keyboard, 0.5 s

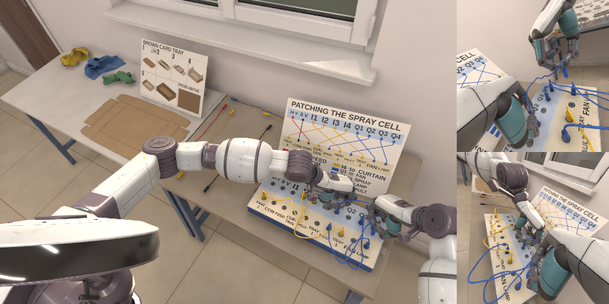R 319 935 401, -21 98 -7, -20 3 98, 0, tips 24 45 134, 28 65 136, 9 56 78. L 245 1000 510, 10 98 -19, -98 6 -21, 0, tips 25 -45 134, 28 -66 136, 9 -55 79. Base. Camera 1084, -11 78 62, 99 14 0

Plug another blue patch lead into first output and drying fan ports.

L> f5 i5 j1
